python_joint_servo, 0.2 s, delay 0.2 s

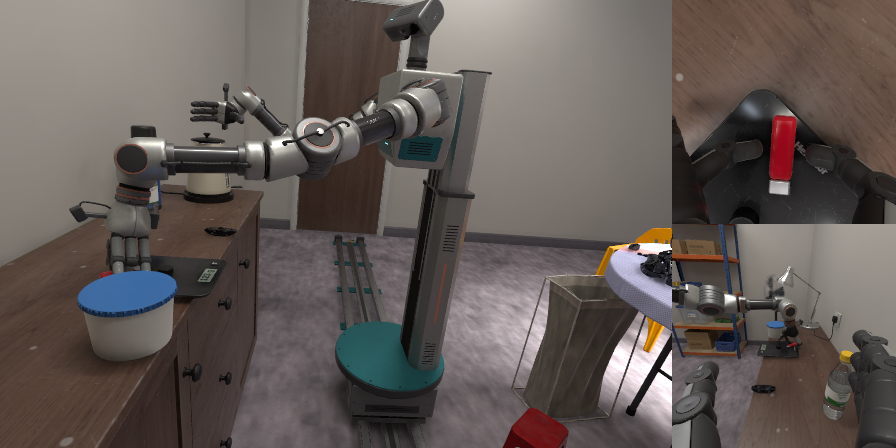R joints 49 8 -15 86 97 -78 37, 669 2 309, 0 100 -7, 99 1 11, 126, tips 0 -75 145, 23 74 147, 0 74 147, -23 74 147. L joints 64 36 -33 30 -143 76 -67, 726 573 20, 17 20 -96, 64 -77 -5, 37, tips 0 28 128, 23 -101 131, 0 -26 131, -23 -101 131. Torso joints 678. Camera 361 1258 372, -8 -95 -30, -100 5 8
right.servo_j([0.854, 0.141, -0.267, 1.505, 1.685, -1.367, 0.654])
right.gripper.move(0.126)
right.move_thumb(0.000, -0.075, 0.145)
right.move_index(0.023, 0.074, 0.147)
right.move_middle(0.000, 0.074, 0.147)
right.move_ring(-0.023, 0.074, 0.147)
left.servo_j([1.109, 0.634, -0.580, 0.517, -2.500, 1.334, -1.169])
left.gripper.move(0.037)
left.move_thumb(0.000, 0.028, 0.128)
left.move_index(0.023, -0.101, 0.131)
left.move_middle(0.000, -0.026, 0.131)
left.move_ring(-0.023, -0.101, 0.131)
torso.move(0.678)

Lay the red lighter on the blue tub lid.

right.servo_j([0.855, 0.141, -0.267, 1.504, 1.684, -1.367, 0.654])
left.servo_j([1.109, 0.633, -0.580, 0.514, -2.501, 1.332, -1.170])
left.gripper.move(0.026)
left.move_thumb(0.000, 0.023, 0.129)
left.move_index(0.023, -0.103, 0.129)
left.move_middle(0.000, -0.019, 0.131)
left.move_ring(-0.023, -0.103, 0.129)
